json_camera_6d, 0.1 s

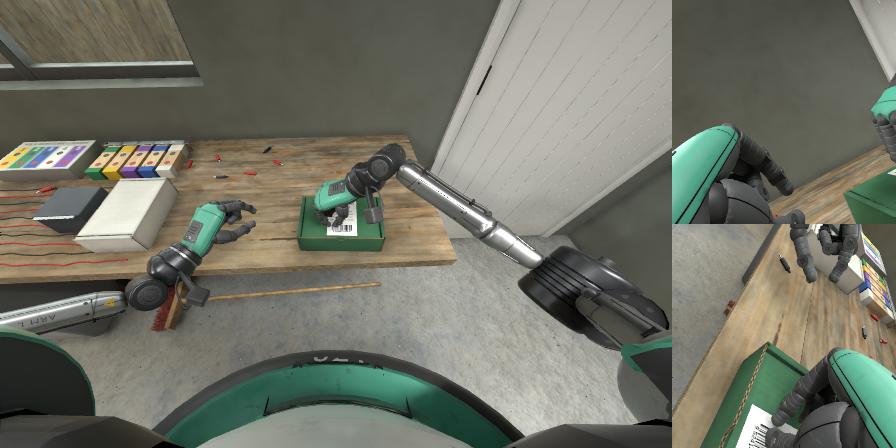R -11 -2 563, 2 53 85, -99 -8 7, 0, tips 15 37 124, 16 55 125, 6 44 75, -10 41 66, -21 39 60. L -193 -15 507, 48 -15 86, -12 96 23, 5, tips 15 -32 124, 16 -62 125, 6 -43 74, -10 -40 66, -21 -39 59. Base. Head 1 51. Camera 531, 0 -59 -80
{"right": {"position": [-0.011, -0.002, 0.563], "rotation": [-0.106, 0.841, -0.530, -0.994, -0.082, 0.069], "gripper": 0.000, "thumb": [0.015, 0.037, 0.124], "index": [0.016, 0.055, 0.125], "middle": [0.006, 0.044, 0.075], "ring": [-0.010, 0.041, 0.066], "little": [-0.021, 0.039, 0.060]}, "left": {"position": [-0.193, -0.015, 0.507], "rotation": [0.869, 0.216, -0.446, -0.120, 0.965, 0.234], "gripper": 0.005, "thumb": [0.015, -0.032, 0.124], "index": [0.016, -0.062, 0.125], "middle": [0.006, -0.043, 0.074], "ring": [-0.010, -0.040, 0.066], "little": [-0.021, -0.039, 0.059]}, "base": [0.000, 0.000, 0.000], "head": [0.012, 0.891]}

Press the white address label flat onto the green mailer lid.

{"right": {"position": [-0.009, -0.028, 0.574], "rotation": [-0.106, 0.841, -0.530, -0.994, -0.079, 0.073], "gripper": 0.000, "thumb": [0.015, 0.037, 0.124], "index": [0.016, 0.057, 0.126], "middle": [0.006, 0.044, 0.075], "ring": [-0.010, 0.041, 0.065], "little": [-0.022, 0.039, 0.060]}, "left": {"position": [-0.193, -0.015, 0.507], "rotation": [0.868, 0.216, -0.446, -0.120, 0.965, 0.234], "gripper": 0.006, "thumb": [0.016, -0.032, 0.124], "index": [0.016, -0.062, 0.125], "middle": [0.006, -0.043, 0.074], "ring": [-0.010, -0.040, 0.066], "little": [-0.021, -0.039, 0.059]}, "base": [0.000, 0.000, 0.000], "head": [0.013, 0.891]}
